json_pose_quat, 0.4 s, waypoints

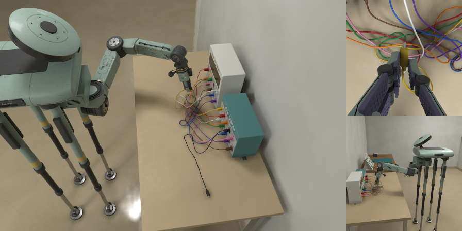R 731 145 132, 23 -5 -97, -17 -98 1, 12. Base. Camera 493 -907 1175, 9 63 -77, 99 -14 0
{"arm": {"position": [0.731, 0.145, 0.132], "rotation": [0.014, 0.989, -0.086, 0.119], "gripper": 0.012}, "base": [0.000, 0.000, 0.000]}

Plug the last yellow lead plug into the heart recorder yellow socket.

{"arm": {"position": [0.820, 0.272, 0.129], "rotation": [-0.001, 0.993, 0.006, 0.120], "gripper": 0.000}}
